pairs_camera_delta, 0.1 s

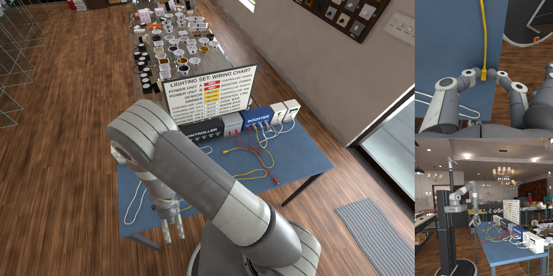R -176 360 906, -5 57 82, 28 80 -54, 11, tips 0 -17 176, 30 124 157, 0 16 178, -30 125 157. Base. Head 5 54. Camera 968, 0 -59 -81

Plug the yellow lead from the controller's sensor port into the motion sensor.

position x=+0 y=+0 z=+2 rotation rx=+0.2 ry=-0.1 rz=+0.1 grip=-5 thumb thumb_x=+0 thumb_y=+1 thumb_z=+0 index index_x=+0 index_y=+0 index_z=+0 middle middle_x=+0 middle_y=-3 middle_z=+0 ring ring_x=+0 ring_y=+0 ring_z=+0 | base forward=+0 left=+0 turn_left=+0.0
